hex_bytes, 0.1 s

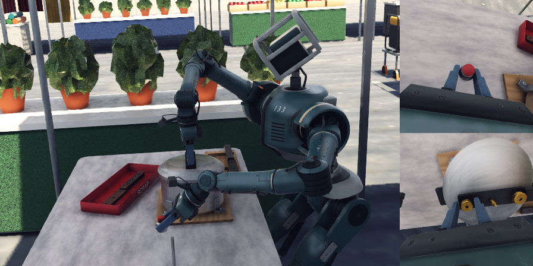R -63 594 1627, 1 100 1, -13 -1 99, 34. L -151 713 1386, -74 67 7, 9 0 100, 31. Base. Camera 793, -1 30 96, 100 5 0

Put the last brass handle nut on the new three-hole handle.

80080080080A7F755AB01800800800800800800FFC800800800
